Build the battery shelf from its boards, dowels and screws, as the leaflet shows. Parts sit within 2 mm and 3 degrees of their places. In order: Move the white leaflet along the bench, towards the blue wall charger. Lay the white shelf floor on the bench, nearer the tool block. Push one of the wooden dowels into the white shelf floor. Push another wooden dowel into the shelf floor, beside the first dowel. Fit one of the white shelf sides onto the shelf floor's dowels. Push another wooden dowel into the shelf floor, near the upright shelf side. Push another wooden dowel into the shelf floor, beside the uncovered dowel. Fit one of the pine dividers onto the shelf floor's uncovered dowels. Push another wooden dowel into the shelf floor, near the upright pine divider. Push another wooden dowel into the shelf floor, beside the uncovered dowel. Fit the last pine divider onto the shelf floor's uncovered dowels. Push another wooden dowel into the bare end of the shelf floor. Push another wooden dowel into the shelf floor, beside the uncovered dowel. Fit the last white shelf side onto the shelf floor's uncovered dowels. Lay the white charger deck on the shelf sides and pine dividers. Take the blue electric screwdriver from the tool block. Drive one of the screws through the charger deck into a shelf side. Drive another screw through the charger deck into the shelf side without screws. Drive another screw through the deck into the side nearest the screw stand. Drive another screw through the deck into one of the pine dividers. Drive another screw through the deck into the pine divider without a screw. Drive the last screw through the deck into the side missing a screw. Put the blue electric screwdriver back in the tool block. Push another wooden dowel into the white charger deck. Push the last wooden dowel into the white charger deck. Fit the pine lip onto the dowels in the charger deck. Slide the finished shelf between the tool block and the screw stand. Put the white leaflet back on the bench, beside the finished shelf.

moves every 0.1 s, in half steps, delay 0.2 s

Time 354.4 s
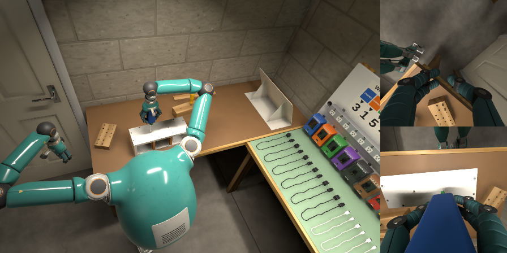C550 R476745464500600501407500464035t500474645i512525646m488527646e548697482 L370764404500600500411500546014t500516646i512485647m488485647e356709331

R501528503
hold
R502528501
hold
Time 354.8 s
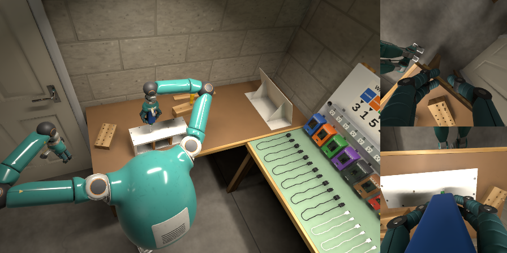C550 R476745464500600501407500464035t500474645i512525646m488527646e548697482 L370764404500600500411500546014t500516646i512485647m488485647e356709331

R502528501
hold
hold
hold
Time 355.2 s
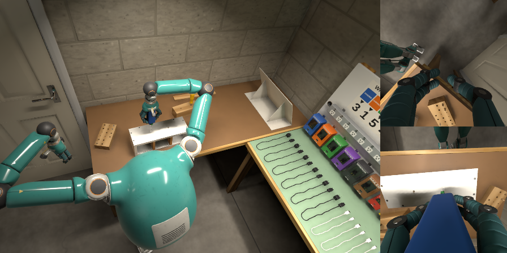C550 R476746464500600501407500464035t500474645i512525646m488527646e548697482 L370764404500600500411500546014t500516646i512485647m488485647e356709331

R502530501
hold
hold
R501530503
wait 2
R502518501
R502504501
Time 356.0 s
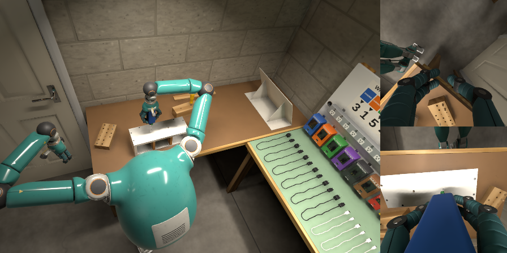C550 R476746464500600501407500464035t500473645i512525646m488527646e547697482 L370764404500600500411500546014t500516646i512485647m488485647e356709331

R502490501
R500474500
R501466498
R499472497
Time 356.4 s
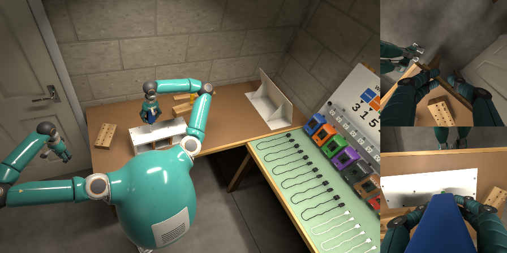C550 R476744465500600500406500465035t500474645i512525647m488527646e547697482 L370764405500600500411500546014t500516646i512485647m488485647e356709331

R500484500
hold
hold
hold
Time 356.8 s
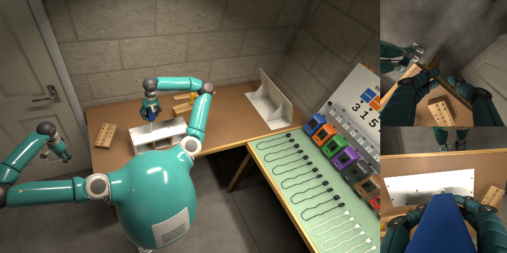C550 R476739464500600500406500466035t500474645i512525647m488527646e547695481 L370764404500600500411499546014t500516646i512485647m488485647e356709331

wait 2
R499502502
R497502501
hold
R500500500
hold
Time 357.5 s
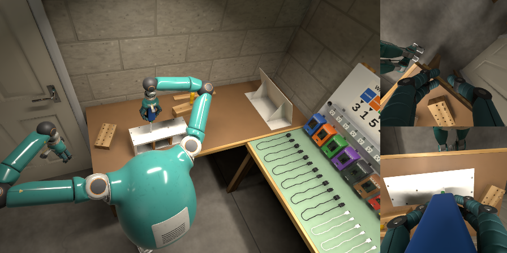C550 R476740464501600500406500466035t500474645i512525647m488527646e547695481 L370764404500600500411500546014t500516646i512485647m488485647e356709331

hold
R478498507
R452496513e456490504
R426496519
R409496522
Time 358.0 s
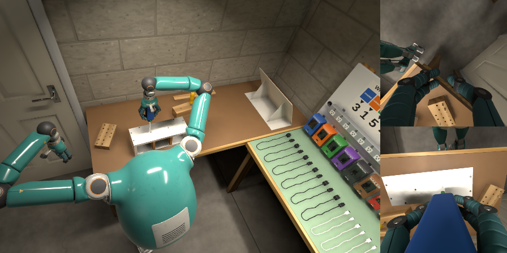C550 R471739466501600499406500466035t500474645i512525647m488527646e542695482 L370764404499600500411499546014t500516646i512485647m488485647e356708331

R402498525
R401500527
R402504525
R402510525503500499500e411504485
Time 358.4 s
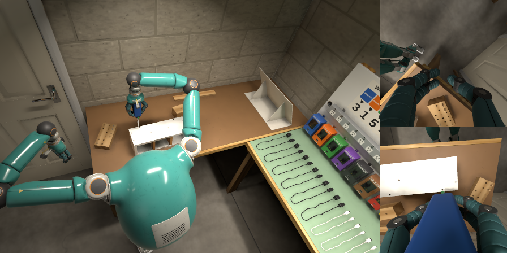C550 R451739471501600499406500466035t500474645i512525647m488527646e523695483 L370764404500600500411500546014t500516646i512485647m488485647e356708331

R410528525e418512485
R415544524e420526489
R419554522e426532488
R420556520
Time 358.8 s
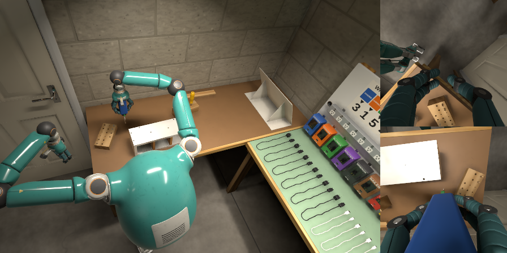C550 R431745476502600499406501466035t500474645i512525647m488527646e504698480 L370764404500600500411500546014t500516646i512485647m488485647e356708331

R422556521
R429546519
R449538514
R473526508
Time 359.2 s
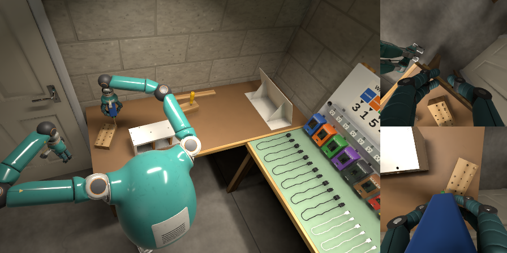C550 R414756481502600499406501466035t500474645i512525647m488527646e487706475 L370764404500600500411500546014t500516646i512485647m488485647e356708331

R488512504
hold
hold
hold
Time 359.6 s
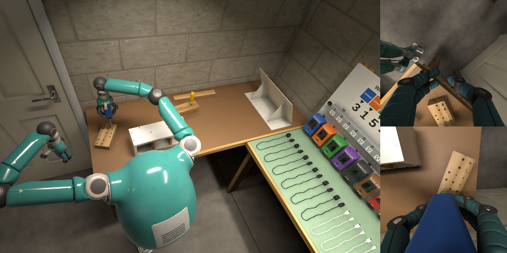C550 R410760482501600499406501466035t500474645i512525647m488527646e483709474 L370764404500600500411500546014t500516646i512485647m488485647e356708331

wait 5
R501496498
hold
hold
hold
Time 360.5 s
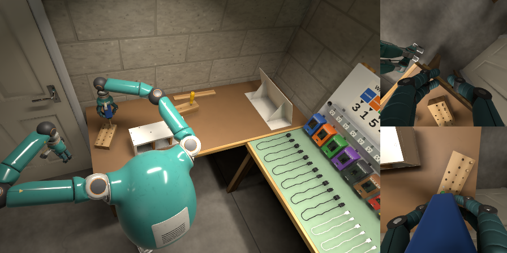C550 R410760482501600499406501466035t500474645i512525647m488527646e484709474 L370764404500600500411500546014t500516646i512485647m488485647e356708331

R504508498
R507516493
R506518495
R502514497
R500514500
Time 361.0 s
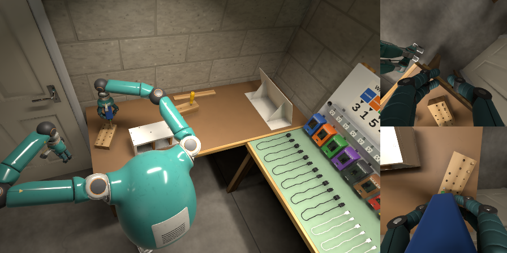C550 R411763481501600499406501466035t500474645i512525647m488527646e485710475 L370764404500600500411500546014t500516646i512485647m488485647e356708331

R500514500
hold
hold
hold
